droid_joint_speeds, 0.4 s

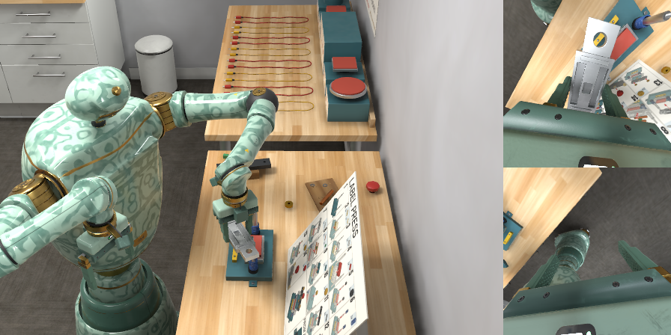R joints 126 64 -85 124 -114 136 -167, 359 -278 1143, 0 0 -100, 0 -100 0, 110. L joints 111 27 -100 107 130 -100 77, 449 83 997, 1 0 -100, 52 85 0, 56. Torso joints 300. Base. Camera 1171 -887 2147, -45 65 -61, 84 55 -3

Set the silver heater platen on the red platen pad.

[0.00, 0.01, 0.00, 0.00, 0.00, 0.00, -0.01, 0.00, -0.14, 0.73, 0.15, 0.44, -0.04, -0.24, -1.10, 0.59, 0.000, 0.000, 0.000, 0.000]
